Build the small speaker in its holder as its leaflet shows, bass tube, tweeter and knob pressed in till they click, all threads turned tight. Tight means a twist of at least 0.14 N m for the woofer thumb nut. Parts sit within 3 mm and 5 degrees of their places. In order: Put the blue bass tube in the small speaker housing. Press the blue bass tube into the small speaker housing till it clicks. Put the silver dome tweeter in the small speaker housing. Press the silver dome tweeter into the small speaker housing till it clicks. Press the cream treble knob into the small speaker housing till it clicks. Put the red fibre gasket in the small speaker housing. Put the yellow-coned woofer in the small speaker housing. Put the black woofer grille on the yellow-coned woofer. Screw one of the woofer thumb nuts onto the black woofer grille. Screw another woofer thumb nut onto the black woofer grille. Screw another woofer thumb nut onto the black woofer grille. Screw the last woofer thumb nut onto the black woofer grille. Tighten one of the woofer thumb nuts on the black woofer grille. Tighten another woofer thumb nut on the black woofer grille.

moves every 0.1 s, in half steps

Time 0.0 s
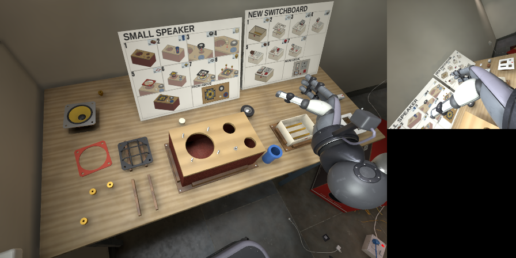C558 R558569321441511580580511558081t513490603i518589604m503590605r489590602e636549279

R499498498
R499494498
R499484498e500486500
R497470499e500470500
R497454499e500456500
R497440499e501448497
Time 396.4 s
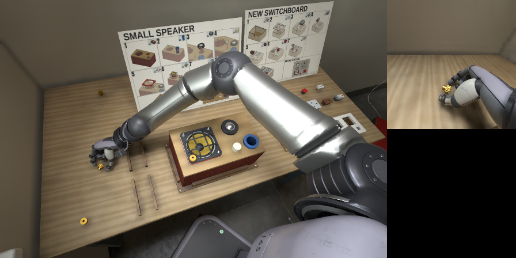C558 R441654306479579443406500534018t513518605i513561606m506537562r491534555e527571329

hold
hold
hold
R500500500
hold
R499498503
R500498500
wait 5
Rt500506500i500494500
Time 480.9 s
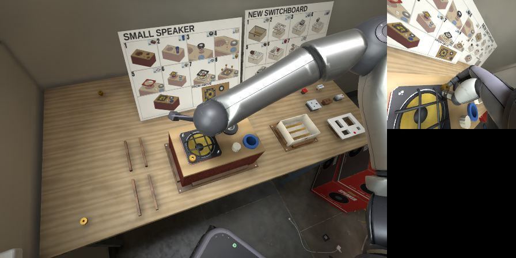C558 R524622328500600499544501590003t513528603i513551605m506537553r492536547e578544322

R490496502500522500500
R492496501
hold
hold
hold
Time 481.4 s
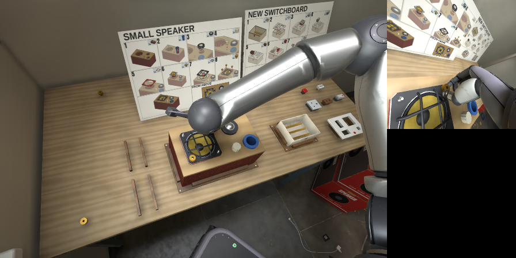C558 R524622328501600499552500585003t512528603i513551605m506537553r492536547e576544321

R496500499500500500500
hold
Rt508526486
Rt500523488i505478487
R496500508i504484490
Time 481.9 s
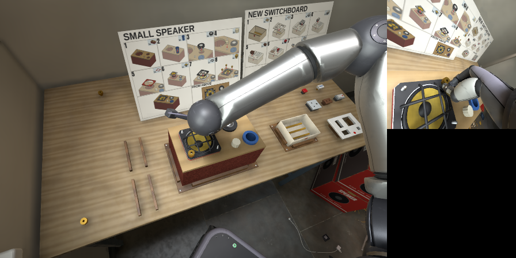C558 R523622327501600499552501585000t522538600i516537600m506537553r492536547e576544321

Ri503484490
Rt495521488i504483489
Rt497519489i503486491
Rt496507496i500497498m500500503r500499502
Rt493490502i497514504m499499508r500499504
Rt493481503i496523505m500499506r500497506
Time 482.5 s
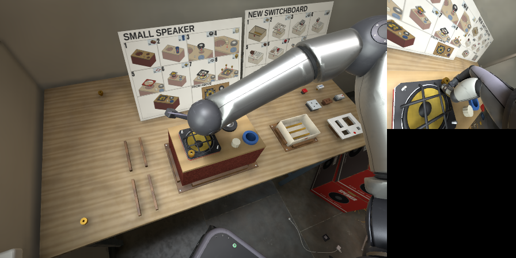C558 R523622327500600499552501585000t522533602i515538601m505536558r492535550e576544321

Rm500500503r500498506
Rt493488502i496521505m500500504r500499505
Rt494492501i497513502
Rt497498500i499504500r500501501
Rt498500500i499500500
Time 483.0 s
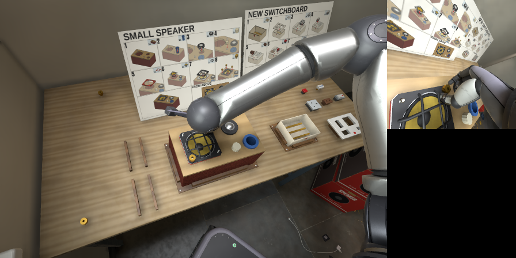C558 R523622328501600499553500585016t513520604i512561606m505536563r492534556e576544322

Rt499500501
Rt499500501i499499500
Rt500500501
hold
hold
Rt501501500
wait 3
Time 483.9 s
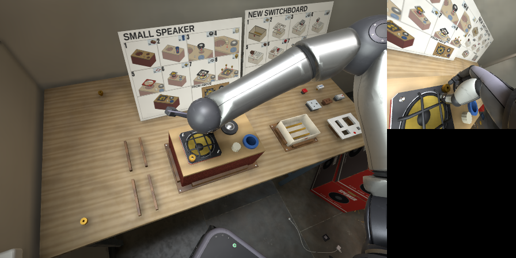C558 R523622328501600499552501585015t513521605i512561606m505536563r492534556e576544321

hold
R499496496
R497496497503494501500
R497496499501456502500
R498498501501412502500
R500498500500380500500e605518508
R501498497500366500500
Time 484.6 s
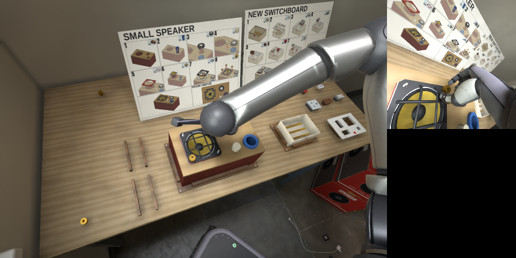C558 R523622329500600499517501599015t513521605i512561606m505536563r492534556e585544322

R501498496501360502500
R498498494501358502500t499499500
R498498494503362501500
R496498495503370501500
R497498497503400503500
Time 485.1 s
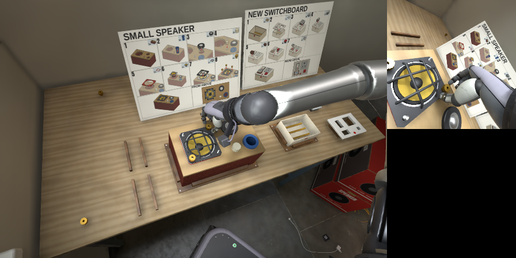C558 R523622328501600499429502570015t513521605i512561606m505536563r492534556e613560320

hold
hold
R497500499
R497500499500498500500
hold
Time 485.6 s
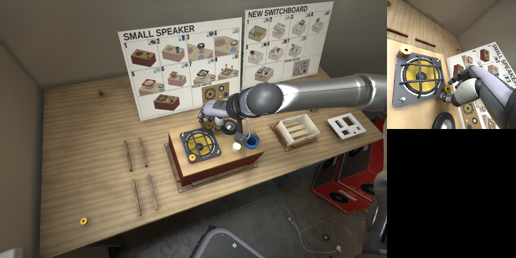C558 R523622328500600500413500549015t513521605i512561606m505536563r492534556e618568318

hold
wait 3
Rt500505500i500492500
hold
Rt500505500i500492500
Rt500505500
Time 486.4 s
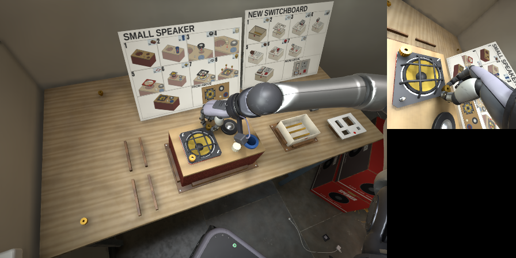C558 R523622328500600500413500550007t513525605i512553607m505536563r492534556e618568318

Rt501508498i501490497m500500499
Rt502523490i504475488m500500498r500500498
Rt504530485i506468482m500500497
Rt503526488i504473486m500500497r500500497
Rt504532484i504468481m500500497
Rt504534482i505466479m500500497r500500498
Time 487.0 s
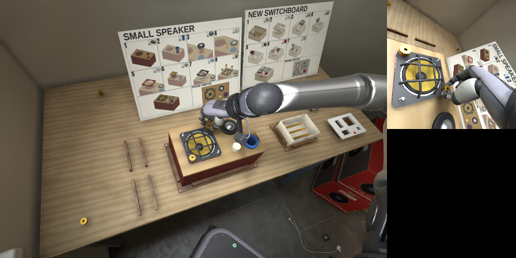C558 R523622328500600500413500550004t513527604i514550606m505536558r492534552e618568318

Rt504532483i505467480r500500498
Rt504529486i506469483m500500497r500500498
Rt503525489i504473487r500500498
R499498498502506499500t503523490i504475488m500500497r500500498
R499498498502514499500t502521492i504477490r500500498
R499498498502520499500t502518493i503479491m500501498r500501498
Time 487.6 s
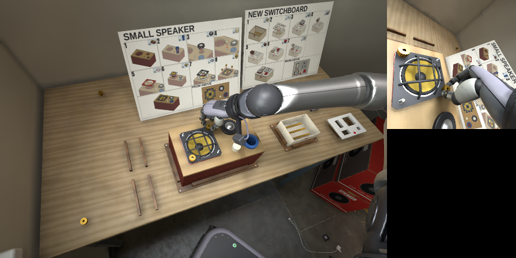C558 R523622328500600500415500553004t513527604i514551606m506537554r492534549e617567319

R499498498500522500500t502517494i502481492
R499498498500516500500t503516494m500501499r500501499
Rt504519493i504479491r500501499
Rt505523491i505477490
Rt505527488i506473486
Rt505528487i506472485
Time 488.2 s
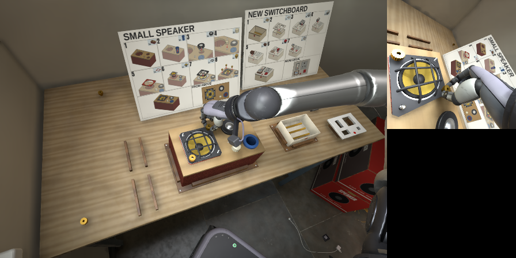C558 R523622328500600500420500560005t512526604i513550606m506538553r492536547e616564319

hold
R501498497500506500500t506529487i506471485
R501498497500512500500t506529486
R501498497500520500500t506528487
R501498497500522500500t506527488i505473486
R499498498500520500500t506525489i505474487
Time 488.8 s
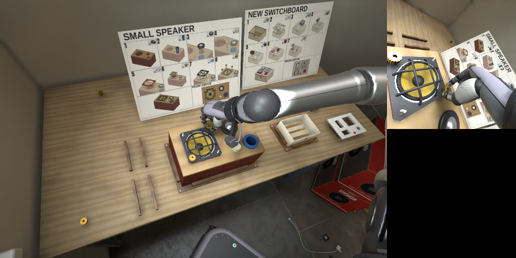C558 R523622328500600500426500567005t511527604i514550606m506538553r492536547e614562320

Rt507524490i505475488
Rt507523490
Rt507523491i504476489
Rt508523491i505477490
Ri504477490
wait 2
R502498499500510500500t508521492i503478491
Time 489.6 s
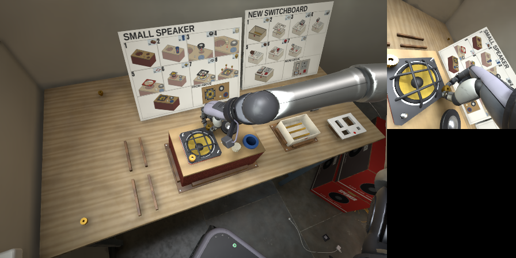C558 R523622328500600500429500571005t511526604i514550606m506538553r492536547e613560320

R502498499500518500500i503479491
R502498499499522498500
R501498497499522498500t508520492i503480491
R499498496500516500500t507519493i503481492
Rt506520492i504481492
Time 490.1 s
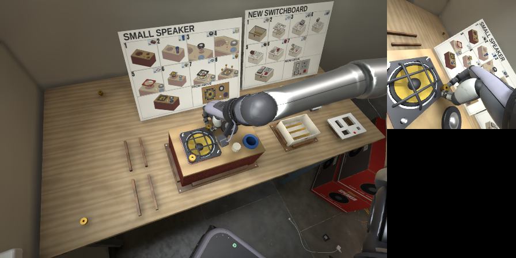C558 R523622329500600500439500579005t513526604i513550606m506538553r492536547e610556321

Rt506525490i505477489
R498498494500502500500t506526489i505476488
Rt507526489i505475488
hold
R495498493500504500500
R495498493500512500500
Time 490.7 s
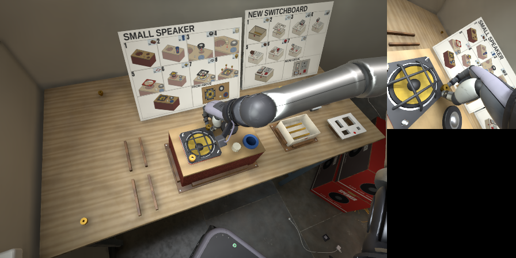C558 R523622329500600500441500581004t513527604i513550606m506538553r492536547e609556321

R495498493500518500500
R495498493500522500500t507524490i504477489
R495498493500520500500
hold
Rt509523491i503478490
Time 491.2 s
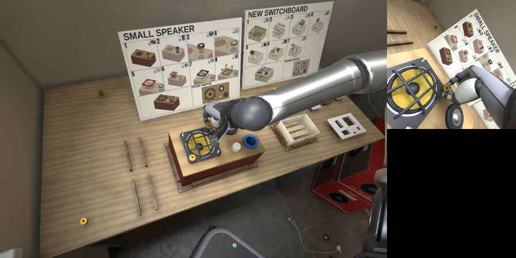C558 R523622329501600501451500587004t511527604i515550606m506538553r492536547e605552322

hold
hold
R499498496500500500500t510522491i503479491
hold
hold
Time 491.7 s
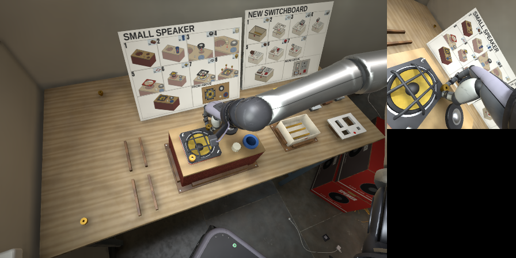C558 R524622329501600501452500588005t512527604i516550606m506538553r492536547e605552322

Rt510522491i502478490
hold
Rt509521492i502478490
Rt504510497i502490497
R492498495t498499500i501501500
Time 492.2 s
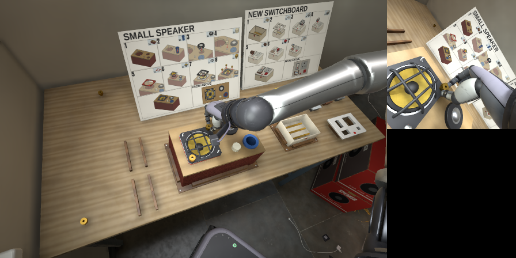C558 R524622329501600501452500588004t514527604i513550606m506538553r492536547e605552322

Rt498498500i501503500
Rt499497500i501503500
Rt501496500i501503500
Rt501495500i500506500m500499503r500499502
Rm500500505r500499504
